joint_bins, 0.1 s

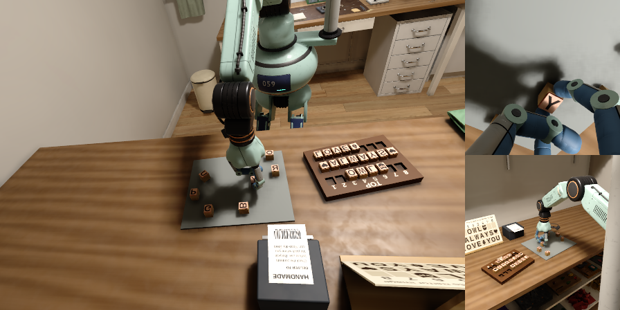R joints -5 56 62 0 55 -106, 632 56 853, 0 1 -100, -36 93 1, 33, tips 0 28 102, 20 11 147, -19 11 146. Torso joints 289. Camera 1024 230 1356, -64 -35 -68, -32 93 -17

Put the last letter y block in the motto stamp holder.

128 128 128 128 128 128 51 128 128 128 128 128 128 128 128 128 128
